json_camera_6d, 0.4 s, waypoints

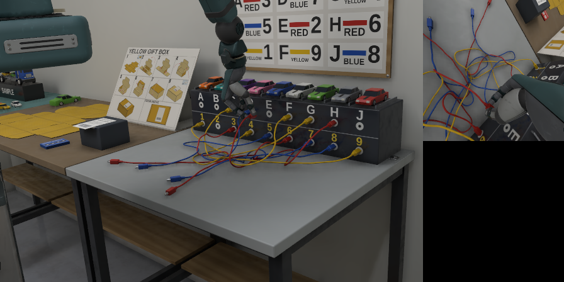R 106 -75 1270, 62 78 -4, -54 47 69, 0, tips 13 37 124, 18 57 125, 7 45 63. Base. Camera 407, -7 -96 -28
{"arm": {"position": [0.106, -0.075, 1.270], "rotation": [-0.563, 0.407, -0.719, -0.543, 0.472, 0.694], "gripper": 0.000, "thumb": [0.013, 0.037, 0.124], "index": [0.018, 0.057, 0.125], "middle": [0.007, 0.045, 0.063]}, "base": [0.000, 0.000, 0.000]}

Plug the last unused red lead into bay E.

{"arm": {"position": [0.133, -0.076, 1.303], "rotation": [-0.529, 0.380, -0.759, -0.582, 0.489, 0.650], "gripper": 0.000, "thumb": [0.022, 0.062, 0.113], "index": [0.020, 0.033, 0.114], "middle": [0.007, 0.045, 0.064]}, "base": [0.000, 0.000, 0.000]}
